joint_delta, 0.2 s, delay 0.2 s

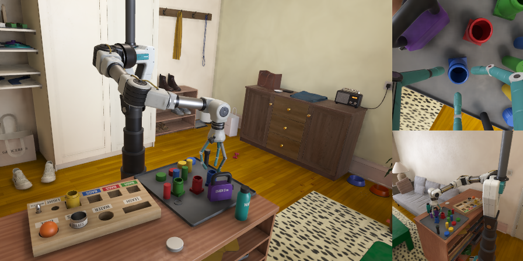R joints 77 20 -95 86 77 -80 -100, 609 -22 102, 0 0 -100, -98 22 0, 56, tips 0 -34 199, 30 17 199, -30 17 199. Torso joints 445. Base. Camera 1262 -1061 738, -56 75 -35, 78 62 8

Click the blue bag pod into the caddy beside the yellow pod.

R490501497498492511499499t500500499i500500500m499501500 B500500500
